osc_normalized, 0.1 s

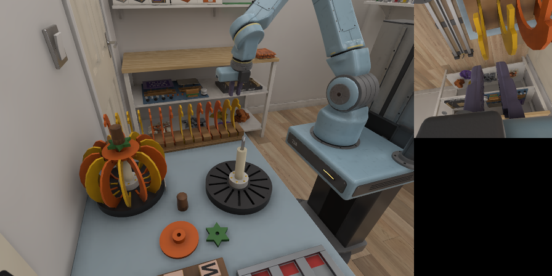R 397 -149 1013, 1 -16 -99, 100 0 1, 16. Camera 705 519 1311, -24 -79 -56, -96 28 1

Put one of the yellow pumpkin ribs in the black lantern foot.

[0.002, -0.002, -0.058, 0.000, 0.000, 0.000, 0.56]
